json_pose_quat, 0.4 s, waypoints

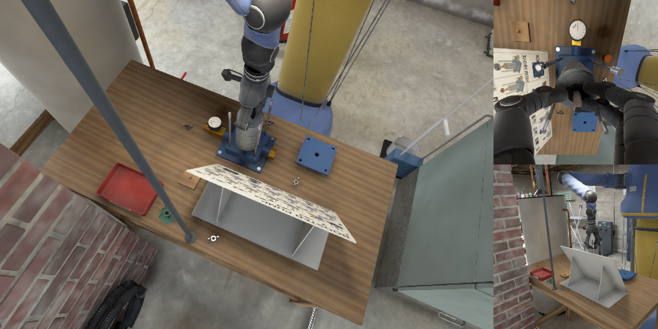R 689 -74 202, -3 -2 -100, -100 1 3, 21, tips 0 -24 159, 15 21 161, -15 18 160. Base. Camera 1148 63 900, -40 -11 -91, -39 92 6
{"arm": {"position": [0.689, -0.074, 0.202], "rotation": [0.017, 0.703, -0.711, -0.005], "gripper": 0.021, "thumb": [0.000, -0.024, 0.159], "index": [0.015, 0.021, 0.161], "middle": [-0.015, 0.018, 0.160]}, "base": [0.000, 0.000, 0.000]}

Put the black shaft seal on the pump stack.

{"arm": {"position": [0.689, -0.074, 0.204], "gripper": 0.042, "thumb": [0.000, -0.035, 0.160], "index": [0.015, 0.034, 0.163], "middle": [-0.015, 0.033, 0.162]}}
